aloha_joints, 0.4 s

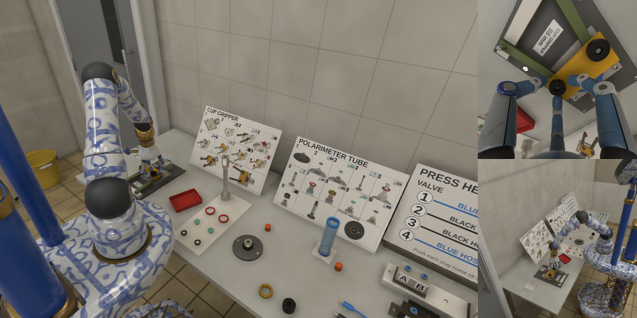R joints -55 44 -15 103 17 35 17, 400 322 864, 1 0 -100, 98 21 1, 37, tips 0 -27 146, 23 13 146, -23 13 146. Torso joints 583. Base. Camera -168 -576 1631, 66 49 -57, 61 -79 2
[-0.955, 0.771, -0.254, 1.800, 0.304, 0.605, 0.304, 0.26, 0.000, -0.027, 0.146, 0.023, 0.013, 0.146, -0.023, 0.013, 0.146, 0.583, 0.000, 0.000, 0.000]

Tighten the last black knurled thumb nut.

[-0.792, 0.754, -0.044, 1.803, 0.055, 0.577, -0.418, 0.26, 0.000, -0.027, 0.146, 0.023, 0.013, 0.146, -0.023, 0.013, 0.146, 0.584, 0.000, 0.000, 0.000]
